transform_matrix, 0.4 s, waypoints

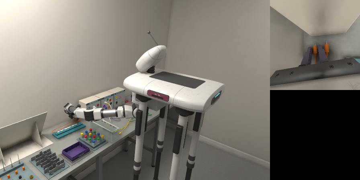R 938 42 19, 27 -53 -80, -96 -18 -21, 21. Base. Camera -475 1049 966, 55 -76 -35, -80 -60 6
matrix: 0.034 -0.962 0.271 0.938 -0.827 -0.180 -0.532 0.042 0.561 -0.206 -0.802 0.019; gripper: 0.021
base: 0.000 0.000 0.000

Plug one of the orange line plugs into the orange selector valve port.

matrix: 0.035 -0.962 0.271 0.938 -0.832 -0.178 -0.526 0.042 0.554 -0.207 -0.806 0.020; gripper: 0.000
